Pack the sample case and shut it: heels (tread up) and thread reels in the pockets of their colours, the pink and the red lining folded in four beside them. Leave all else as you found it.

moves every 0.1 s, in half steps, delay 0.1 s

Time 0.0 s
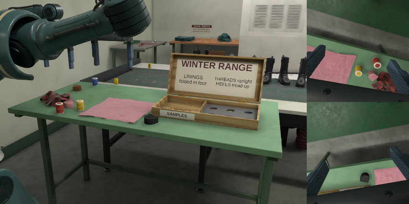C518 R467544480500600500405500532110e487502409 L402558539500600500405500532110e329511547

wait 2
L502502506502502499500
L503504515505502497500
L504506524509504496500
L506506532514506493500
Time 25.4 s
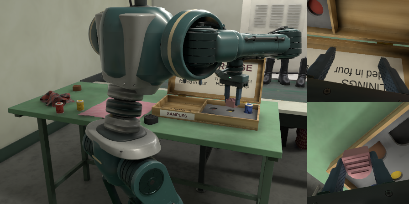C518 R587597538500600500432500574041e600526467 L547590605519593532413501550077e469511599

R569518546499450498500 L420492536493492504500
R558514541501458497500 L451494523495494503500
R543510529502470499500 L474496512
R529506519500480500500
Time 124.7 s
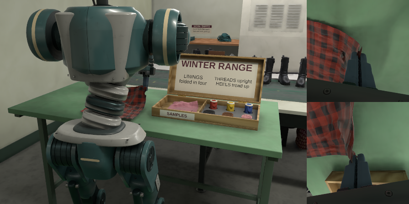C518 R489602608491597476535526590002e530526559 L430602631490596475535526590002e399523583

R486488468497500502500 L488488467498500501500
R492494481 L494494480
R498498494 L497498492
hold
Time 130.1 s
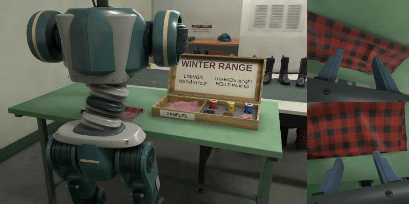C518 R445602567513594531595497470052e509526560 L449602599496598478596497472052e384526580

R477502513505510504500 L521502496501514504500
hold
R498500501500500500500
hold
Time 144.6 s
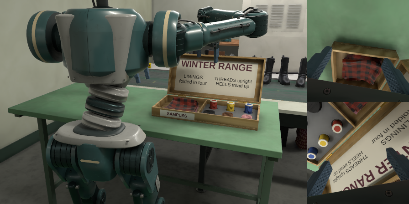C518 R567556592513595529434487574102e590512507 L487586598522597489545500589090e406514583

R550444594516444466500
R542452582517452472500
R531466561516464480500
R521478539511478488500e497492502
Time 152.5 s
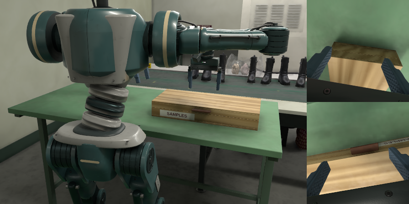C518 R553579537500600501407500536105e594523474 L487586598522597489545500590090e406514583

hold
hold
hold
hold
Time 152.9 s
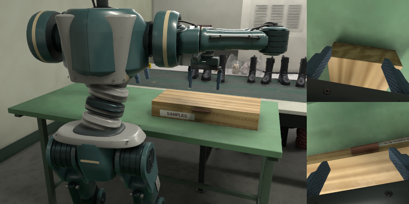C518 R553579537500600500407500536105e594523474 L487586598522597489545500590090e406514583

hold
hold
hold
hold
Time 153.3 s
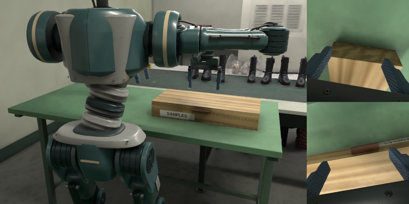C518 R553579537500600500407500536105e594523474 L487586598522597489545500589090e406514583

done
